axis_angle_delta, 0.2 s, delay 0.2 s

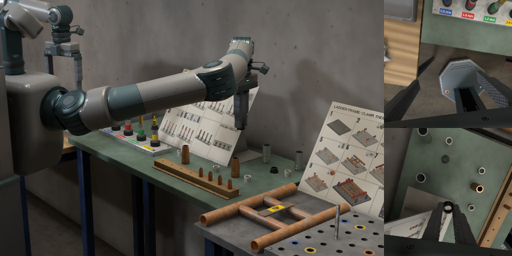R 564 -521 157, 0 -1 -100, -100 10 0, 21. L 384 119 241, 0 0 -100, 0 -100 0, 128. Base. Camera -1234 -1517 757, 80 53 -29, 55 -83 -1

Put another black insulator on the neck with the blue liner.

right position: 0.9 11.7 2.4; rotation: 0.03 0.02 1.00 8.4; gripper: 1.7
left position: 0.0 0.0 0.0
base: 0.0 0.0 0.0
